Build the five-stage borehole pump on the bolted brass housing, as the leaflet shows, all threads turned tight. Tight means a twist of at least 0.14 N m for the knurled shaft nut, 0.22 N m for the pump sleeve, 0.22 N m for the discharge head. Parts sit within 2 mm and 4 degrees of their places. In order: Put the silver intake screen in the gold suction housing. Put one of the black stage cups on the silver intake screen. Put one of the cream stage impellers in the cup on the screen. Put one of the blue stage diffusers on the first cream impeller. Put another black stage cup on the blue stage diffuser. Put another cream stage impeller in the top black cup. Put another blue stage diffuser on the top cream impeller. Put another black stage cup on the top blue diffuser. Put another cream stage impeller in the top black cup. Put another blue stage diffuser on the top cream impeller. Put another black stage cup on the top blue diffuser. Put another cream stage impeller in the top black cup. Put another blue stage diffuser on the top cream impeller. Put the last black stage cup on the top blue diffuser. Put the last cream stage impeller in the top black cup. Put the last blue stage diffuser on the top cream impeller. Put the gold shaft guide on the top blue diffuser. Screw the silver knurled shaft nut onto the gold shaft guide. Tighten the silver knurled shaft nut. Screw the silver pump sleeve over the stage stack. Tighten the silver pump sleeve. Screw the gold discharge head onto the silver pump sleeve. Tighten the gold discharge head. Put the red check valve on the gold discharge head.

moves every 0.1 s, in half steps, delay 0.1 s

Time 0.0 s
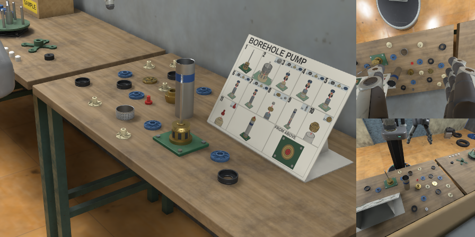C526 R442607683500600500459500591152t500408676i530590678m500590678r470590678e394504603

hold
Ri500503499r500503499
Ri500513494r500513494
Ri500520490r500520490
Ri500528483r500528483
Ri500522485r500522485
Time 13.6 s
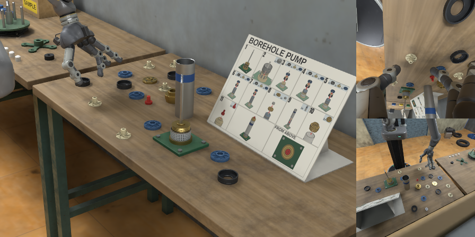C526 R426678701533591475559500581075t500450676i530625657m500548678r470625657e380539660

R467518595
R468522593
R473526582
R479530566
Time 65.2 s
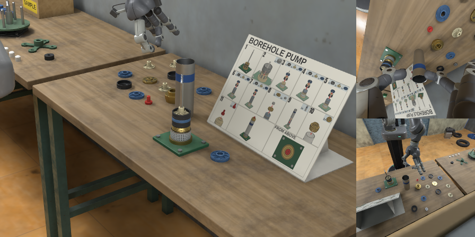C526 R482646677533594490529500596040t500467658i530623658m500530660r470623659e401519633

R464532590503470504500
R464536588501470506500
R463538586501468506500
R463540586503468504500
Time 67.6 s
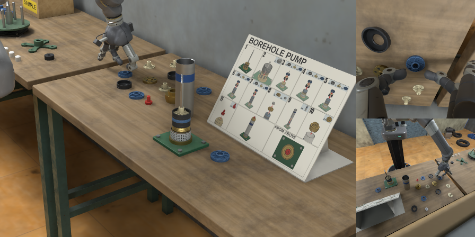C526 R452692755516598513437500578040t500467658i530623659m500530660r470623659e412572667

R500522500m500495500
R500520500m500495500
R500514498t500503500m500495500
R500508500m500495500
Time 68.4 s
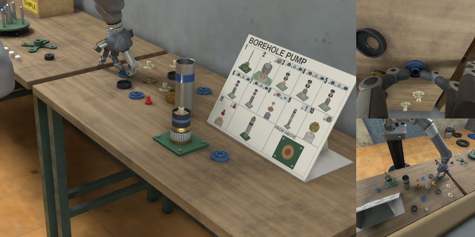C526 R452697755516598513437500578019t500476658i530622660m500518660r470622659e412576668

Rt500504500m500495500
Rt500500499m500499499
Rt500501498i500501499m500496497r500501499
Rt500503498i500496503m500494496r500496503
R500498498t500503498i500493506r500492506
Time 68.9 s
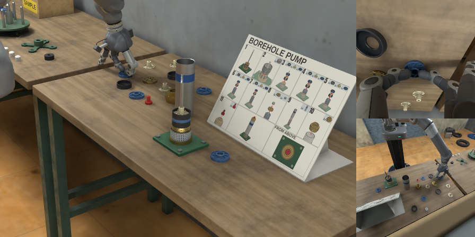C526 R452697755516598513437500578016t500477658i530622660m500516660r470622660e412576668

R501488496t500504498i500492506m500493497r500492506
R507476489i500494504r500495504
R515462466i500495503r500498501
R524454442i500494504
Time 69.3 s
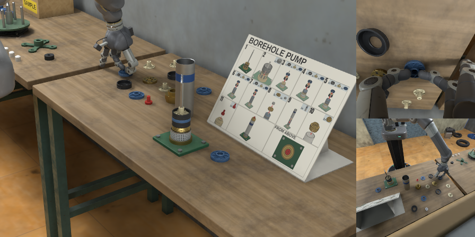C526 R453695754517598513437500578016t500477658i530612668m500516660r470609670e413573667

R532450423i500492505e517420461
R532454413498500502500
R534460409
R534462407
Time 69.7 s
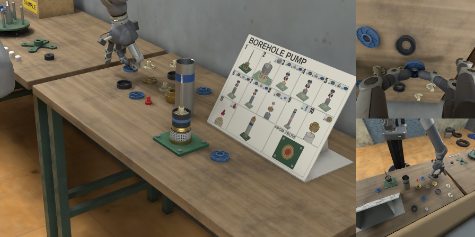C526 R459685738516598513437500578016t500477658i530604672m500516660r470603673e417555658

R534462407i500498501r500505497
R532460407
R532460407
R532460407i500498501
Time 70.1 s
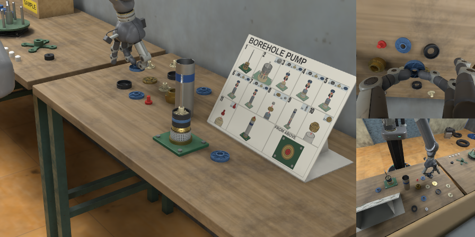C526 R466676717516598513437500578016t500477658i530602674m500516660r470606672e421541645

R530458407
R530456409
R532454411
R534454411
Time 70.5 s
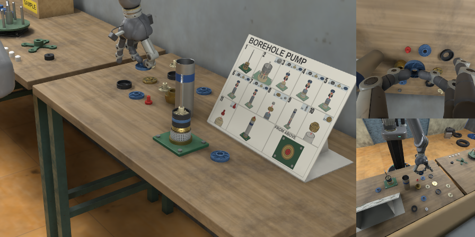C526 R473667697516598513437500578016t500477658i530600674m500516660r470608670e423529630

R534454411
R536456412
R538458412
R540460412
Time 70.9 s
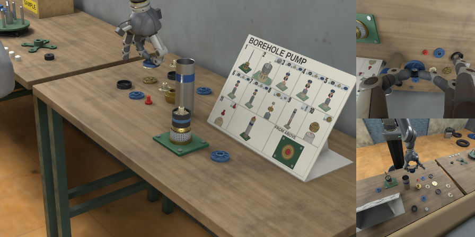C526 R481656677516598513437500578016t500477658i530600674m500516660r470608670e423520614

R542462409
R540464410
R540468408
R542470407
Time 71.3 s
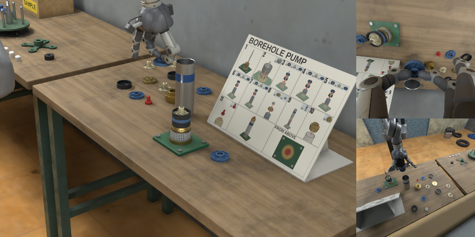C526 R490648657516598513437500578016t500477658i530600674m500516660r470608670e422515600

R542472407
R540474408e491490461
R535478416
R529482429
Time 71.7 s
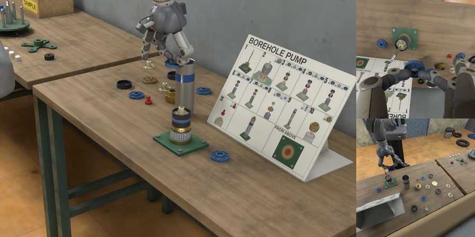C526 R499642636516598513437500578016t500477658i530600674m500516660r470608670e420512590

R519490449
R512496468
hold
R502500498
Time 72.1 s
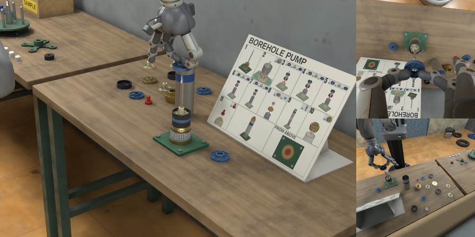C526 R504639624516598513437500578016t500477658i530600674m500516660r470608670e420512584

hold
hold
hold
R498510502
R498522502
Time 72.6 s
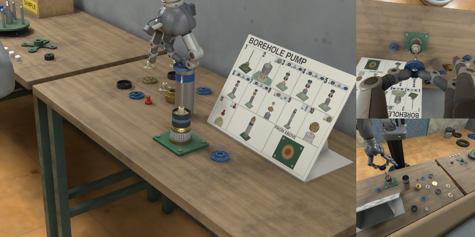C526 R504639624516598513437500578016t500477658i530600674m500516660r470608670e420512584

R498542502500500498500
R498558500
R498572500
R502578502
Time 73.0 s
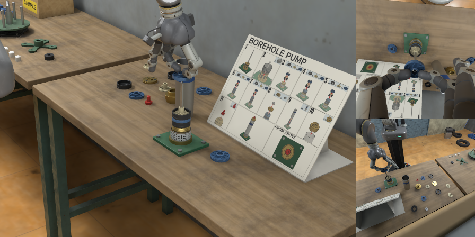C526 R503648624516598513437501578016t500477658i530600674m500516660r470608670e424515585

R500578500
R500568500
R498550500
R500534500
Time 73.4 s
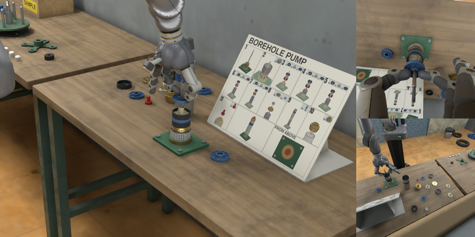C526 R504665624516598513437501578016t500477658i530600674m500516660r470608670e434522587

R500526498
R500520500
R498512500
hold
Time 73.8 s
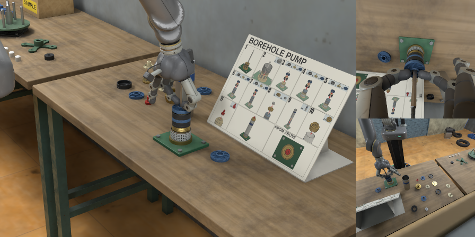C526 R504671624516598513437501578016t500477658i530600674m500516660r470608670e438526588

hold
hold
hold
R500498500t500502499m500497499
Rt500500499m500499500
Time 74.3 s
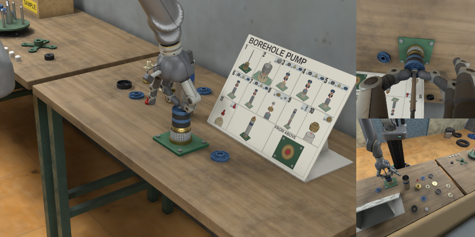C526 R504672624517598513437501578016t500477658i530600674m500516660r470608670e438526589

R500496500t500498500m500502500
R500494500t500497500m500503500
R500486500t500495500i500503498m500507500r500502499
R500478500t500498500i500514492r500508494
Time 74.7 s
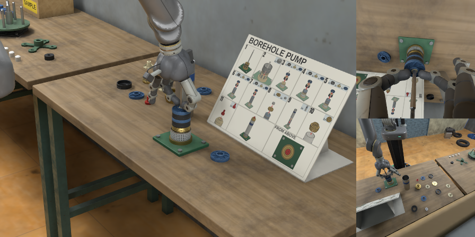C526 R504671624517598513437501578018t500476658i530600674m500517660r470608670e438525588

R500472500i500516490r500507495
R500472500i500513491r500512490
R500482500i500506495r500510492
Ri500506495r500507495
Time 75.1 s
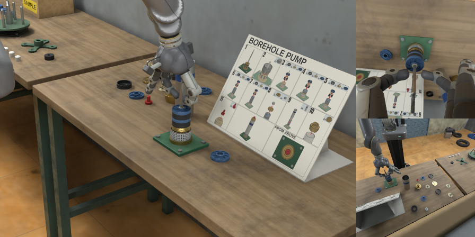C526 R504665624517598513437501578026t500474658i530614666m500523661r470614666e434522587

Ri500505496r500506495
Ri500506495r500505496
Rt500500501m500501500r500505495
Rt500493508i500505496m500508507
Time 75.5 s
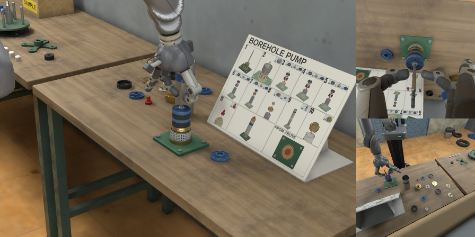C526 R504665624517598513437501578026t500474658i530615665m500523661r470621660e434522587

Rt500474518m500529517r500503497
Rt500450520i500505496m500552519r500503497
Rt500444511i500505496m500557509r500503497
Rt500460502i500505495r500503497
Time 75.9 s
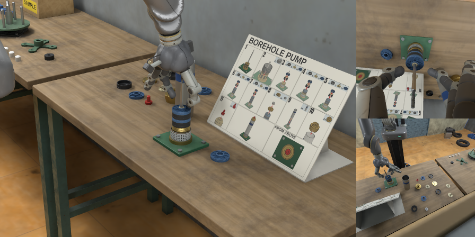C526 R504665624517598513437501578076t500452675i530620662m500551678r470620661e434522587

Rt500479497i500504496m500519497r500503497
Rt500489497i500504496r500503497
Ri500503497
R500498500t500501499i500504496m500495500r500507494
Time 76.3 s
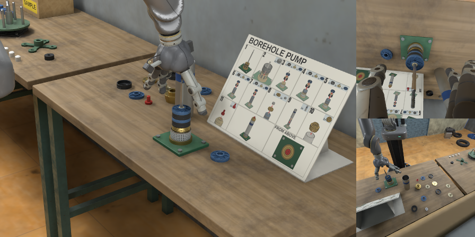C526 R504665624517598513437501578152t500409677i530621661m500591678r470617663e434522587

R501490506t500511500m500488500
R502478514m500489500
R503468540500498502500t500510499m500489499
R501462564500496502500t500508499m500489499
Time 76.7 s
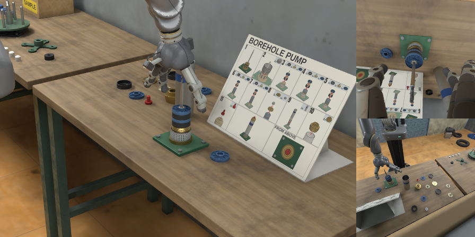C526 R504662626517598513437501578139t500417677i530620661m500580679r470624658e433521588

R494470586500494500500t500507499m500489499
R481480596500494500500t500506500m500488500
R467492595498494502500t500507500m500487501
R452502591498494502500t500507500m500487501
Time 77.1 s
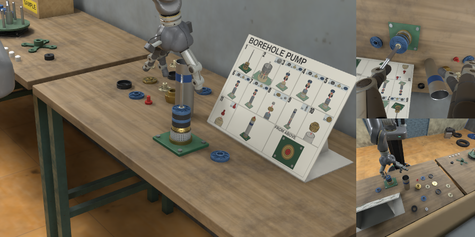C526 R502656643515598513434500575118t500426676i530620661m500567678r470625657e431520595

R443510587498494502500t500508500m500488500
R436512581497494505500t500509500m500490500e483502555
R436516579497496505500t500509500m500495500
R436518581497496505500t500509500m500497500
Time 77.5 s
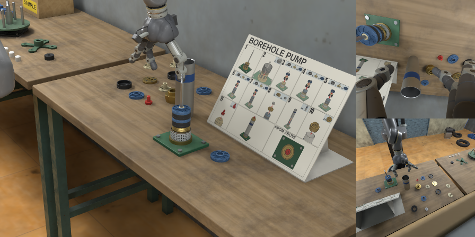C526 R490657663512599512431500572095t500434676i530620661m500552678r470625657e428521607

R438520581497496505500t500510500m500498500
R442522581497494505500t500510500
R445526584495496505500t500499500m500497500
R447528586495496505500t500502500i500503498m500491499r500498502
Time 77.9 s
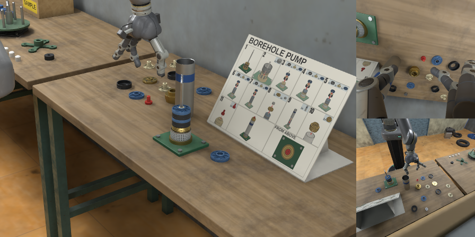C526 R476662681509599509428500570082t500444676i530620661m500549678r470625657e425524619

R449532586497496505500t500504500i500505496m500500499r500500499
R453536585497496505500t500505499i500504497m500496499r500499500
R459540586497496505500i500503497m500505500r500502498
R462544588497498505500t500502500r500503497
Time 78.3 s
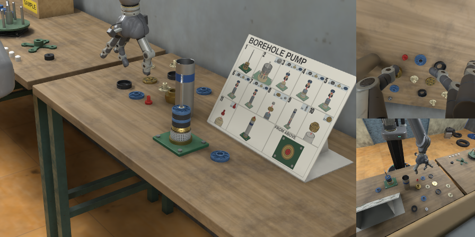C526 R464669700505600505427500568075t500447676i530623658m500545677r470621660e425533633

R465548586497498505500t500501500i500501499r500503497
R469550581496496503500r500505496
R475552570498498502500r500503497
R484548557498498502500
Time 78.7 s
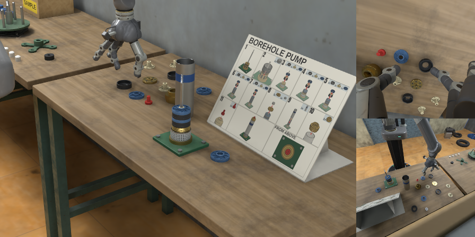C526 R456680719501600501425500566076t500449676i530625657m500548678r470620661e424548648

R493536535r500505496
R496524517r500505496
R499510506
hold
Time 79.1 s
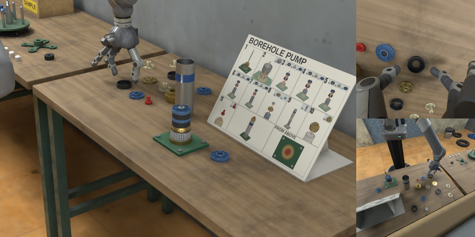C526 R454688727500600500425500566076t500449676i530625657m500549678r470622659e423559655

R500500498
R500500498
hold
hold
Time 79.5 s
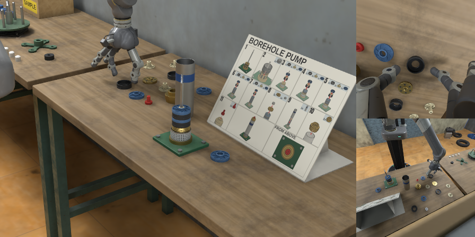C526 R454688728500600500425500566076t500449676i530625657m500549678r470625657e423559655

R500510500
R498522498
R498528498
R498524500
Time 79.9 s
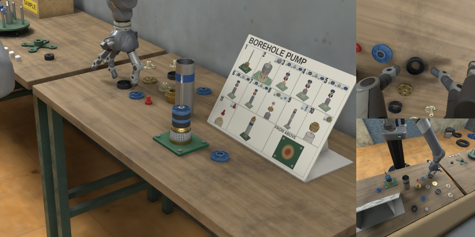C526 R453692728500600500425500566076t500449676i530625657m500549678r470625657e424560656

R500516500
R500510498
hold
R500500500
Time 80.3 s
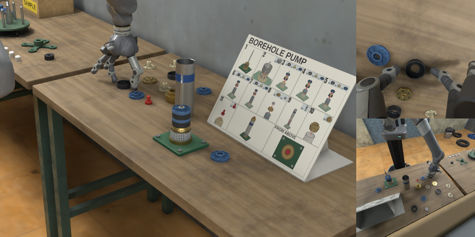C526 R453695727500600500425500566076t500449676i530625657m500549678r470625657e424563657

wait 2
Rt500504500m500496500
Rt500512500m500488500
Rt500512500
Rt500512500m500488500
Rt500512500m500489500
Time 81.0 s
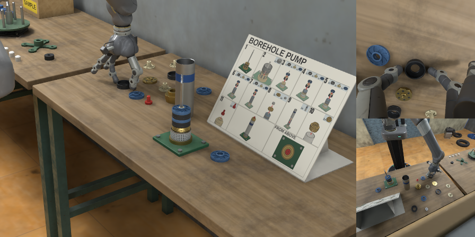C526 R453695728500600500425500566060t500457676i530625657m500540678r470625657e424563657

Rt500501500m500499500
Rt500503499i500497502m500494499r500498502
Rt500506498i500493506m500488497r500494505
Rt500509497i500493506m500485496r500493506
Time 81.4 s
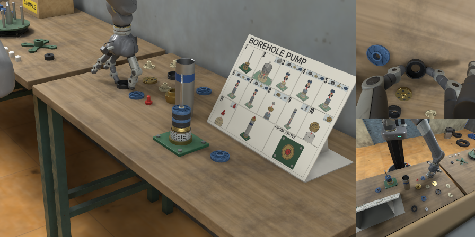C526 R453695728500600500425500566051t500462676i530624658m500536678r470625657e424563657

Rt500509498i500492506r500492506
Rt500510498i500492506m500485497r500492506
Ri500492506r500492506
Ri500492505r500492505
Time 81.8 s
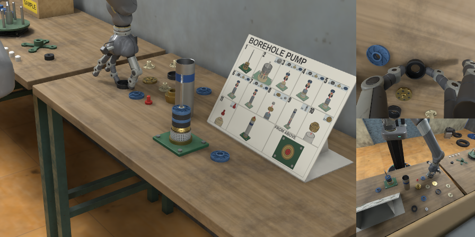C526 R453695728500600500425500566048t500463675i530613666m500534678r470614665e424563657

R500498498i500492505m500485496r500492505
R503490494i500492505r500492505
R506478485i500492505r500492505
R513462464i500492504r500492505
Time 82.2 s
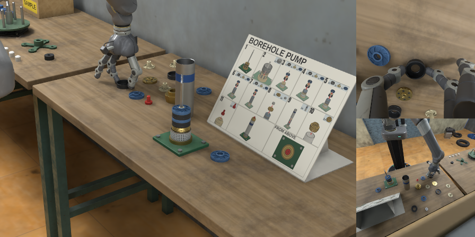C526 R454694727501600500425500566048t500463675i530605671m500534678r470606671e424562656

R522452442498500502500
R530448425
R533448417i500497501r500499500
R532450413e506436443
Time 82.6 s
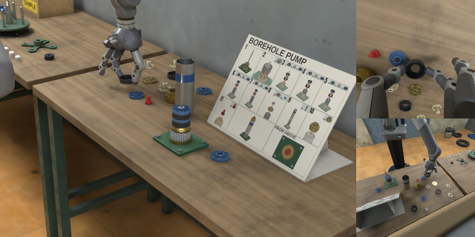C526 R458685715500600500425500566048t500463675i530597675m500534678r470599675e427551648

R534450412
R537450414r500498500
R539450414
R539450416r500497501
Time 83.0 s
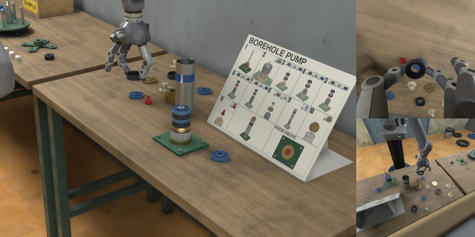C526 R466673696500600500424500566048t500463675i530595676m500534678r470598675e428537634

R539448418
R543448419
R545450419
R547450419
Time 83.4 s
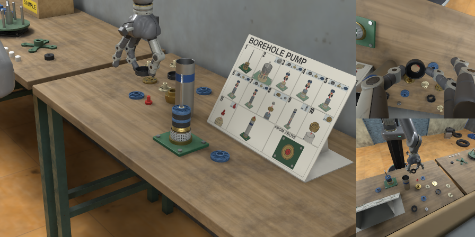C526 R475662678500600500424500566048t500463675i530595676m500534678r470595676e429527620

R550450420
R550454420
R549458419
R549460415
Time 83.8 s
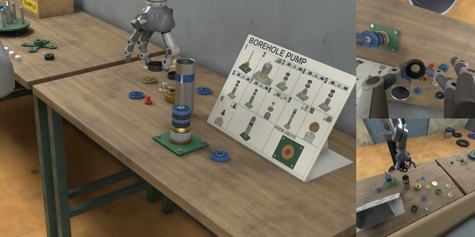C526 R486651660500600500424500566048t500463675i530595676m500534678r470595676e428521608

R547460413
R545462413
R543466413
R537470420
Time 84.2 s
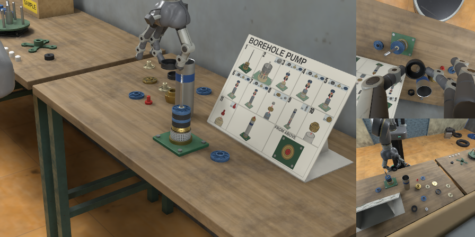C526 R496642641500600500424500566048t500463675i530595676m500534678r470595676e427518598

R531476431
R519484451500500500500
R512492472
R507498489
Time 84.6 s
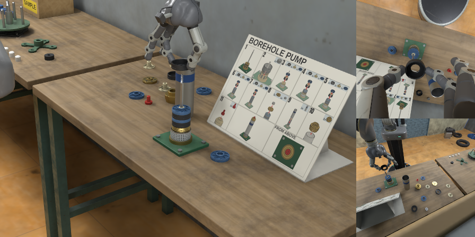C526 R503637625500600500424499565048t500463675i530595676m500534678r470595676e426516591

R502500498
hold
hold
hold
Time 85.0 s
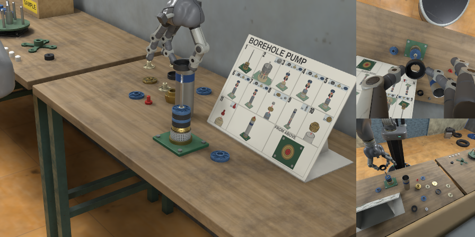C526 R504637624500600500424500565048t500463675i530595676m500534678r470595676e426516590

R500510498
R499524496
R500548498
R500568500502500500500
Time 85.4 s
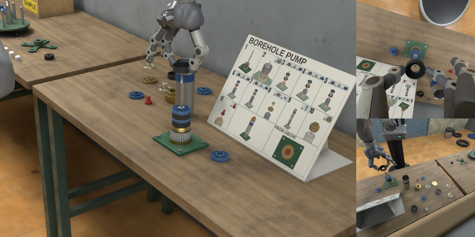C526 R504639624500600500424500566048t500463675i530595676m500534678r470595676e427517591

R500580500e534528511
R500584500
R498576500500500500500
R498562500
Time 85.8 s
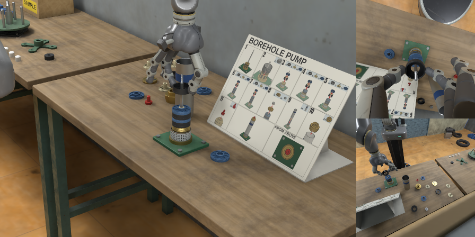C526 R504656624499600501425499566048t500463675i530595676m500534678r470595676e435523593

R500544500
R500528500
R500512500
hold
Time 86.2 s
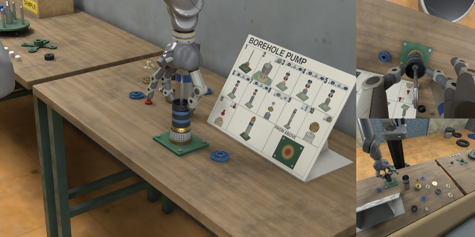C526 R504667624499600501425499566048t500463675i530595676m500534678r470595676e440529594

hold
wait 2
Rt500507500i500501500m500488498r500502499
Rt500494504i500509496m500505503r500509495
Rt500468506i500517491m500525505r500517491
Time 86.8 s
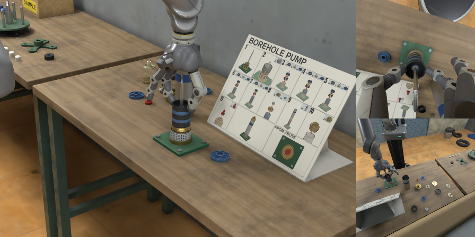C526 R504667624499600501425499566048t500463676i530595676m500534678r470595676e440529594

Rt500454502i500521486m500547502r500522487
Rt500455497i500520486m500550497r500518488
Rt500470495i500515489r500514489
Rt500485496
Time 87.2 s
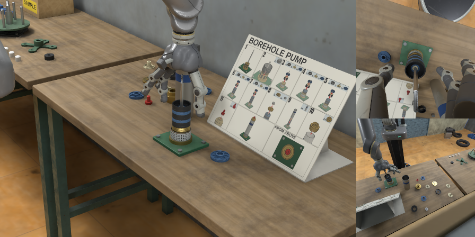C526 R504667624499600501425499566127t500424681i530616664m500575682r470616664e440529594

Rt500492498r500505496
Rt500495498
R500494502t500505499m500492500
R499484506500498500500t500511499m500488500
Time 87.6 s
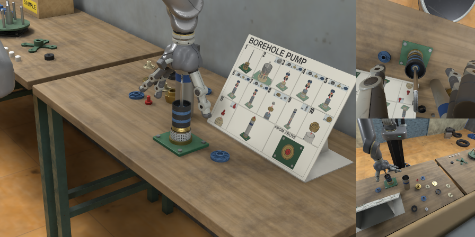C526 R504667624499600501425499566152t500409677i530623659m500590678r470625657e440528594

R499474524498494498500m500489500
R503468550498488498500t500509499m500489500
R506472576498484500500t500507500m500489500
R511480591498480500500t500507500m500489500
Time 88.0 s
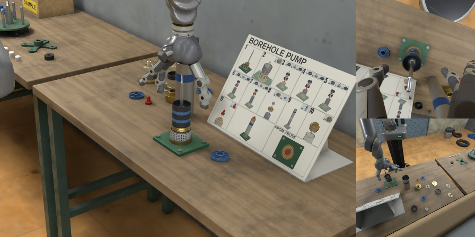C526 R504662630500600500421500562133t500420676i530623659m500576678r470625657e438527596

R512492599498480500500t500507500m500489500
R512502601500480502500t500507500m500489500
R512508601500480500500t500507500m500489500
R510514600500482500500t500508500m500489500
